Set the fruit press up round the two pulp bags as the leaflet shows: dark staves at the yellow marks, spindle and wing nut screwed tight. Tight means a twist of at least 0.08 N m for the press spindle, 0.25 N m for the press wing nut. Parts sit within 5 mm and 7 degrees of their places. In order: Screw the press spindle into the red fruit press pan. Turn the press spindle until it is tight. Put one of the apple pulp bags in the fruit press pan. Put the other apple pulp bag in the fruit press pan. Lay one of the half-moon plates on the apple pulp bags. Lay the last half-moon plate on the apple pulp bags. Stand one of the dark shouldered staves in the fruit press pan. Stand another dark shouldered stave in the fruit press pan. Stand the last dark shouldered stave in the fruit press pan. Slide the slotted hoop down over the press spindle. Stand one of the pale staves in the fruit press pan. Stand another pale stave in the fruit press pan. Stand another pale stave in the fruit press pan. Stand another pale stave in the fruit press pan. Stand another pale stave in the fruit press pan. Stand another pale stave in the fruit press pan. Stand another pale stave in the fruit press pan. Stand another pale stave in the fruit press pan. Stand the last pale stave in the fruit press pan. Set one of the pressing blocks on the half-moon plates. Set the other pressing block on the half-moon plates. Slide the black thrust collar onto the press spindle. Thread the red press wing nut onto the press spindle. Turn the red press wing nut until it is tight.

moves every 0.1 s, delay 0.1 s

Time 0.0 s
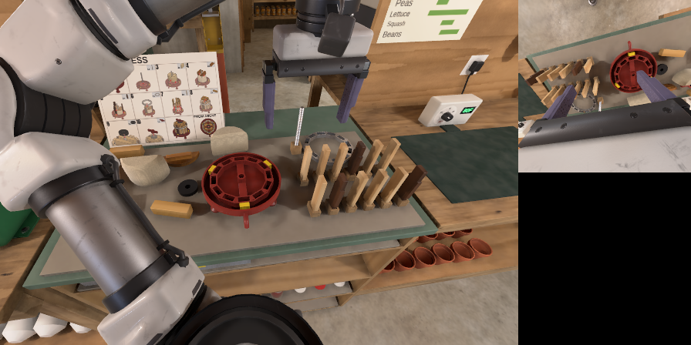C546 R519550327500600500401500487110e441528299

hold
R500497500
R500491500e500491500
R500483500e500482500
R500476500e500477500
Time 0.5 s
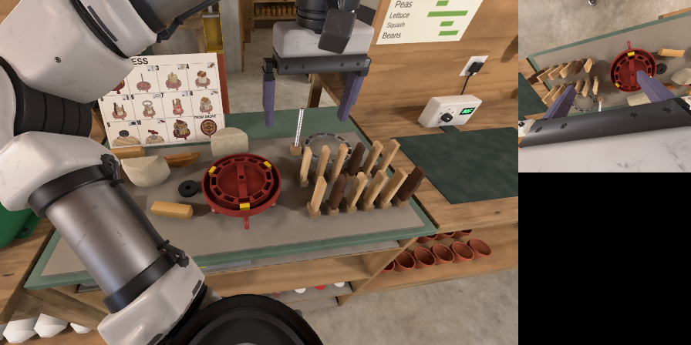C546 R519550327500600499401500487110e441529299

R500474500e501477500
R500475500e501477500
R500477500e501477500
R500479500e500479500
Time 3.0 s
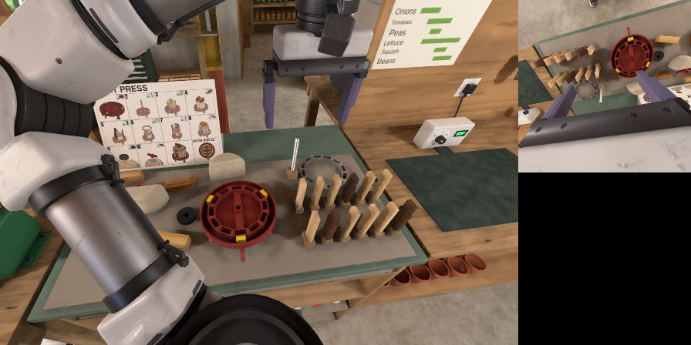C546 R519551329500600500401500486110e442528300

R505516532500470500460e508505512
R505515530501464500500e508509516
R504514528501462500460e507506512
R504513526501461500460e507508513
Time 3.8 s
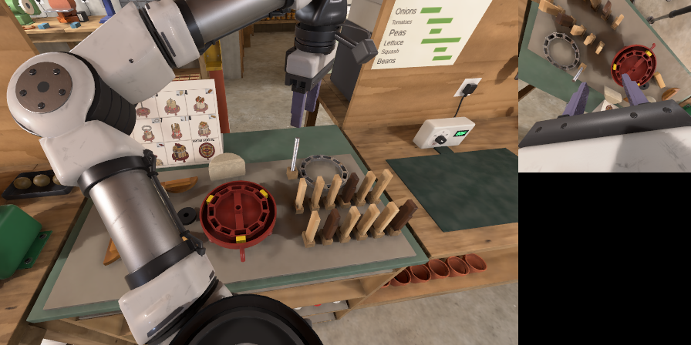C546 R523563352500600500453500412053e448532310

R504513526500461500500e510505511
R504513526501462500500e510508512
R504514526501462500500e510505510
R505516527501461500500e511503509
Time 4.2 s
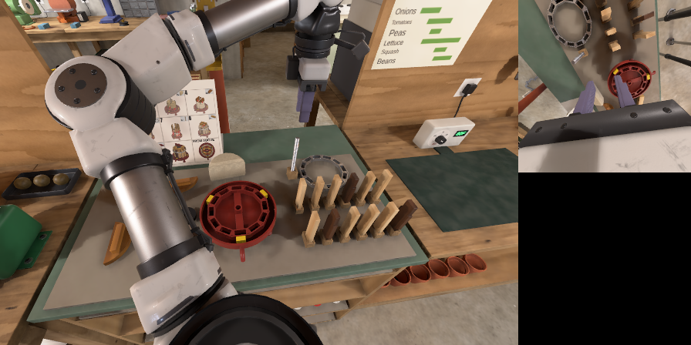C546 R525569363500600500507500400036e453535315

R506519529501463499500e511512514
R506526533501472499500e512520518
R506533536500482500500
R505541532500491500500
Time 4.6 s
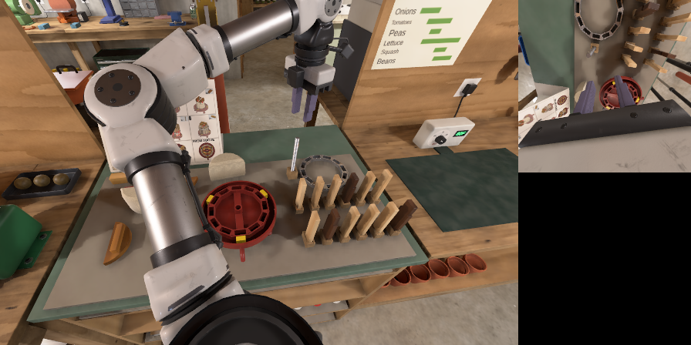C546 R527577375500600500555500416036e458539321

R504545524
R502537514
R500523506
R500510501
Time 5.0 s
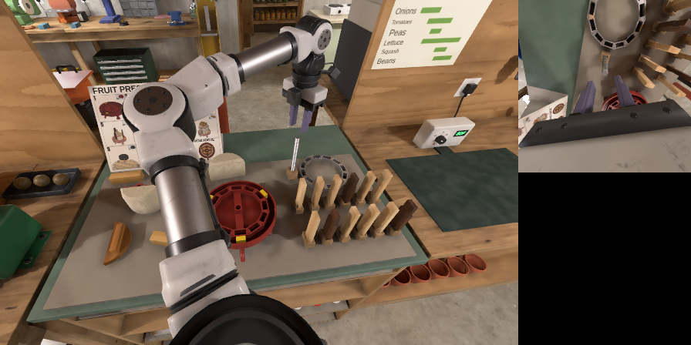C546 R529594385500600499561499421036e462548326

R500503500501500500500
hold
hold
hold
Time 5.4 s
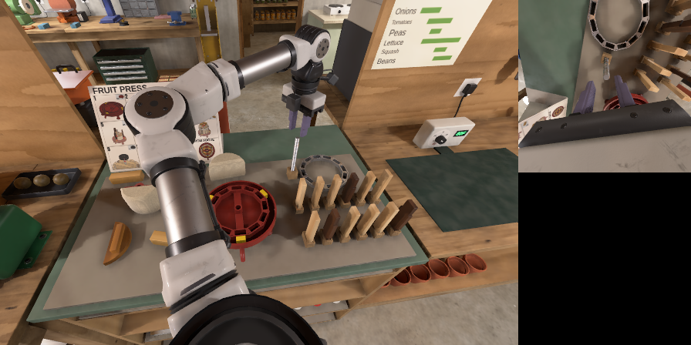C546 R529597386500600500561500421036e461549327

R502510499
R503521498
R502529499499500500500
R500530500
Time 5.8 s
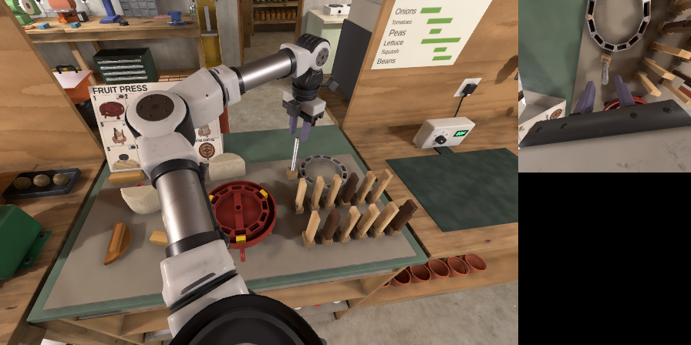C546 R530601385500600500561500421036e461551327

R500525500
R500517500
R500508500
R500503500
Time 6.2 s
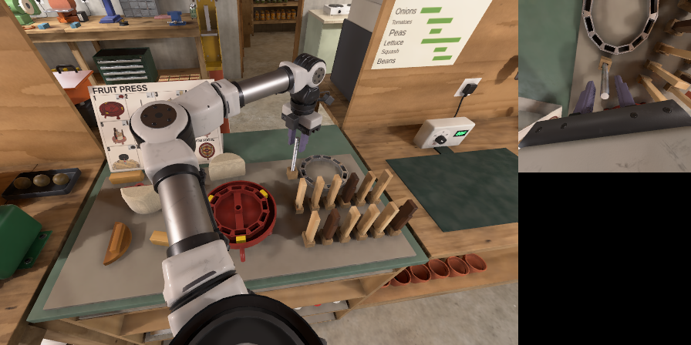C546 R530612385500600500561500421036e460555328

hold
R500500500500501500471
hold
R500500500500500500500
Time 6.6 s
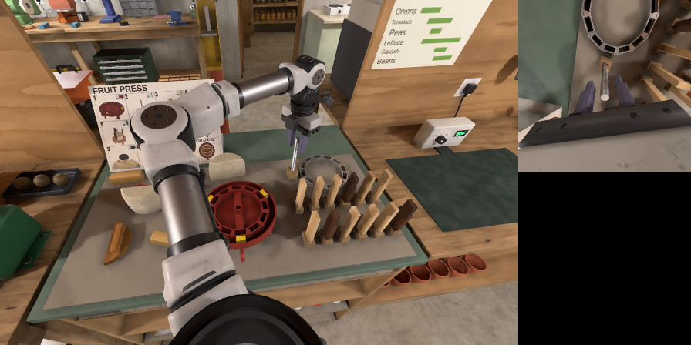C546 R530612385500600500560500420036e460556328

hold
hold
hold
hold
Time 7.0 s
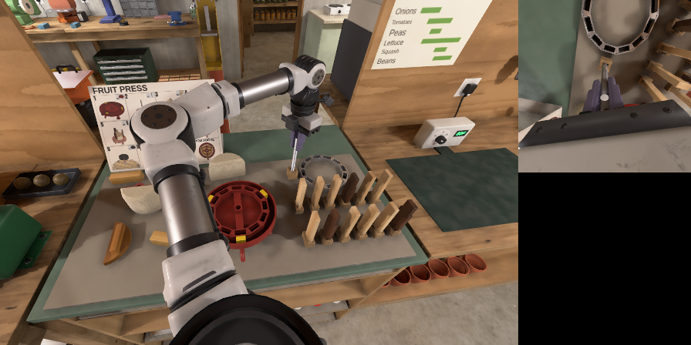C546 R530612385500600500561500421014e460556328

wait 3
R500477500
R499455499
R495450494500499500500
R490462488500497500500
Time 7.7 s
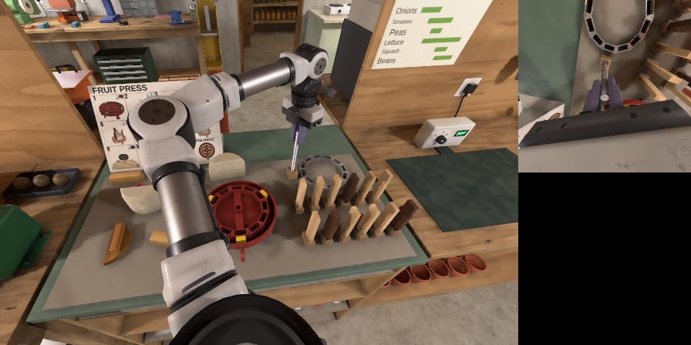C546 R530606385500600500561499421014e461551327

R484473482500489500500
R480480479500479500500
R480486479500471500500
R482491481500467500500e482489483
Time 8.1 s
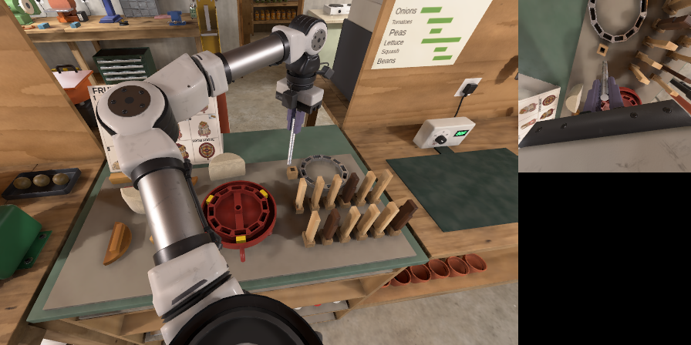C546 R524591379500600500573500431014e455544321

R484494482500466500500e482500488
R484495483500465500500e482502488
R484496484499465500500e484495485
R484496484499465500500e485496485
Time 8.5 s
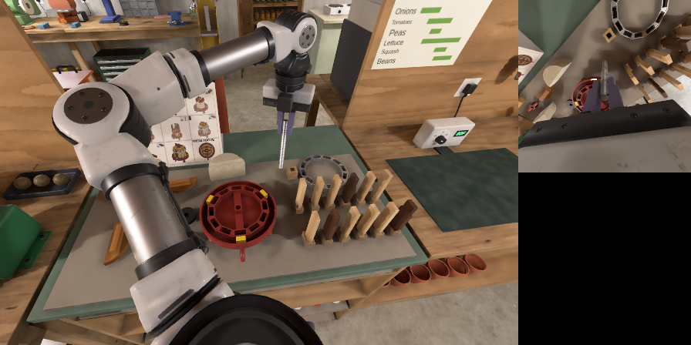C546 R517588371500600501596500474014e447542315

R485496483500465500500e484502487
R485496483500464500500
R484496484500464500500e486493482
R484496484500465500500e485501485
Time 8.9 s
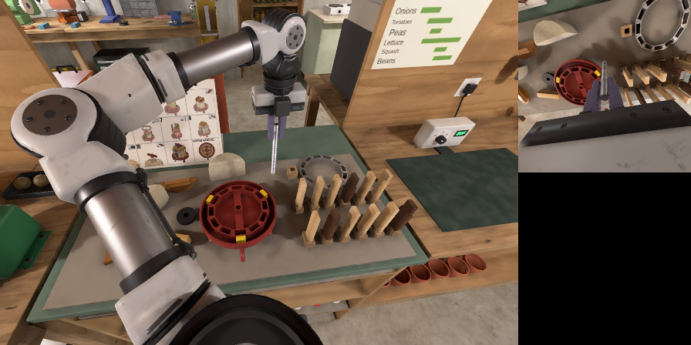C546 R510586364500600500597500524014e440541308

R484497484500465499500e485502485
R484497484500465499500e486497482
R485496483500465500500e486501484
R485496483500465500500e487502484
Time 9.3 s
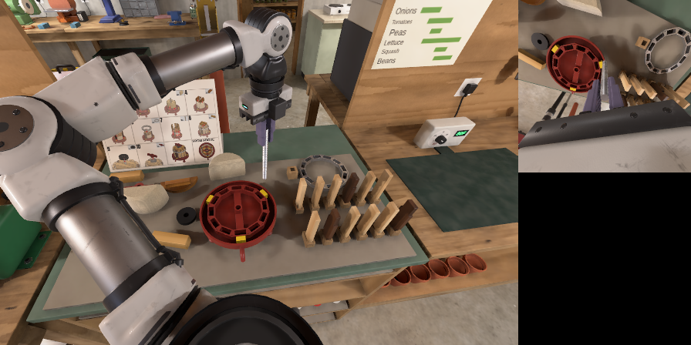C546 R503585358501600501572499569014e434540301

R483497482500465500500
R481497480499466500500e485497476
R478499476499473500500e481509477
R476504475500481500500e479512474
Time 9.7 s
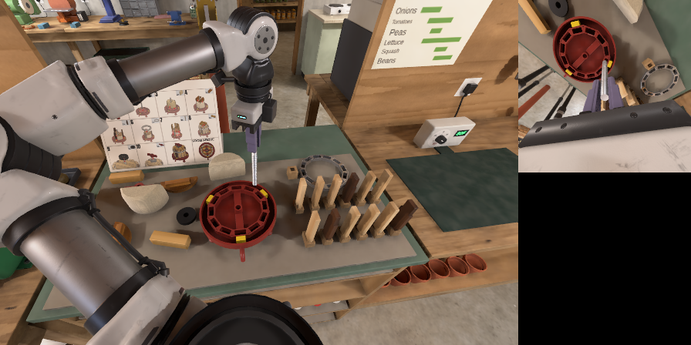C546 R496583350500600501530499595014e428540292

R476512477500490500500
R480517480
R488518487
R495515495
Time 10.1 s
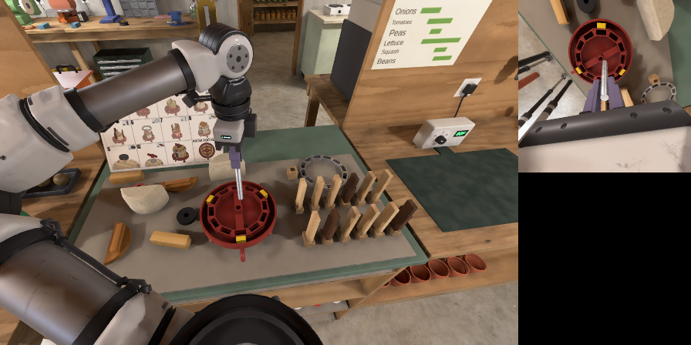C546 R487588340500600501513499599014e420545282

R499508500
R500502500
hold
hold
hold
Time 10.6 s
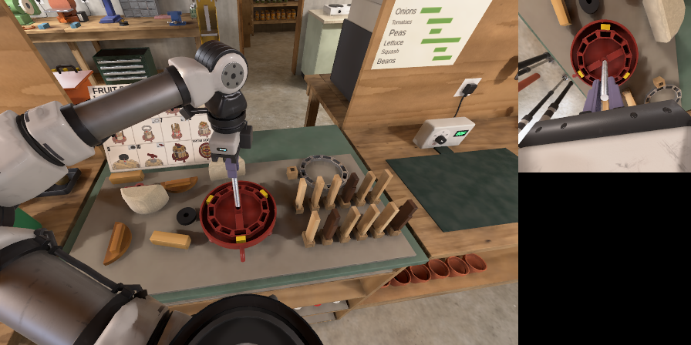C546 R486592339500600501513499599014e418547280

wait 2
R500500500
R500502500
R500503499
R500504499
R500505500
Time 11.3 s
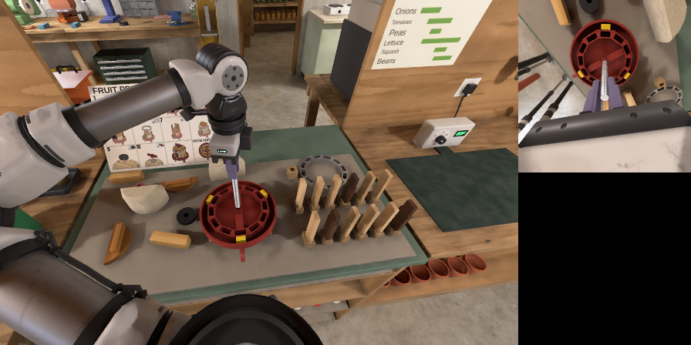C546 R486593339500600500513499599014e418547280

R500505500
R500503500
R500499499
hold
hold
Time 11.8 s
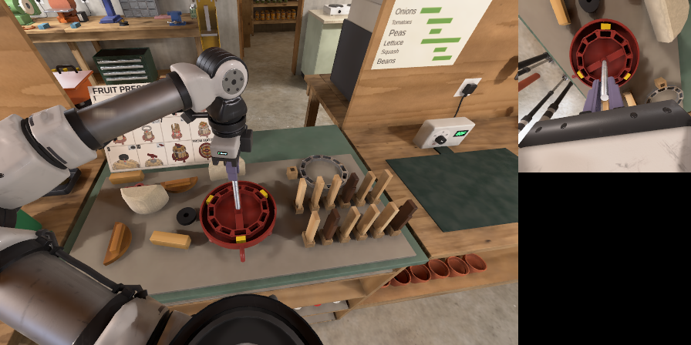C546 R486594339500600500513500599014e418548280

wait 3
R500499499500524500500
R500500499500548500500
R500500499500559500500e498512505
R500500499500559500500e499504501
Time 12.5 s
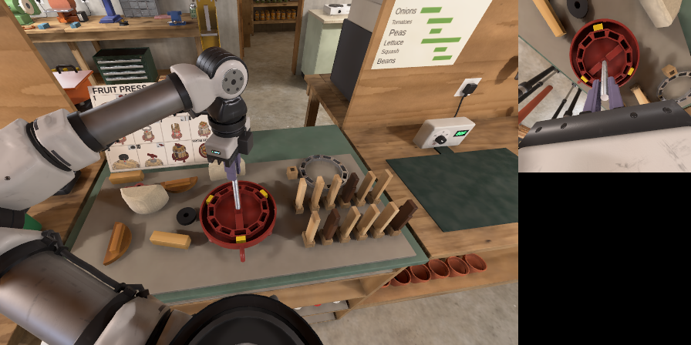C546 R486594339500600500534500594014e417552282

R500500499500559500500e500500499
R500500499500560500500e500498498
R500500499500560501500e500501501
R499500499500560501500e500500500
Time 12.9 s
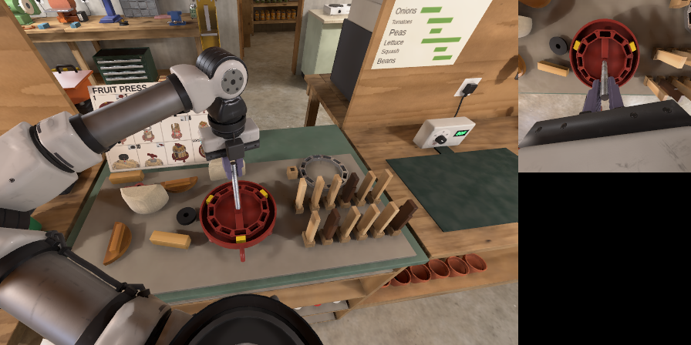C546 R486594339501600500596499527014e417552282

R499500499500560501500e499504501
R499500499500559501500e500497498
R499500499500559501500e500499499
R499500499500560501500e500497498
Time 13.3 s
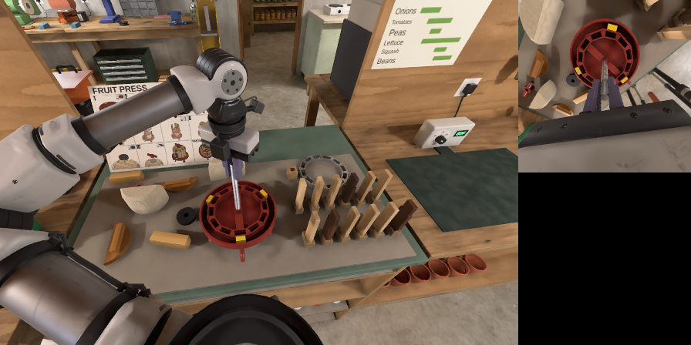C546 R486594339501600500589500454014e417553282

R499500499500560501500e500503502
R499500499500559501500e500499500
R499500499500559501500e500498499
R499500499500560501500e500498499
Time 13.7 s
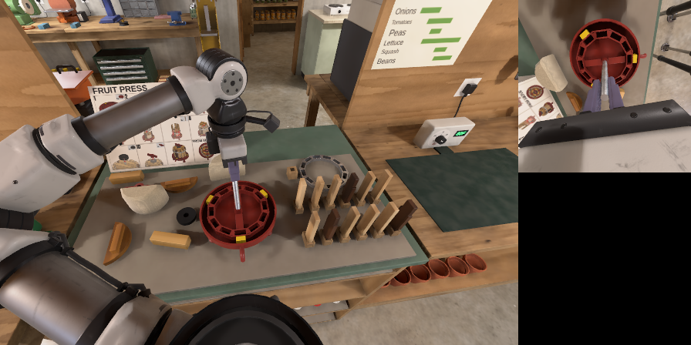C546 R486594339501600500524500403014e417553283

R499500499500560501500e500496498
R499500499501560501500e500501500
R499500499501559501500e500500499
R499500499501559501500e500503501
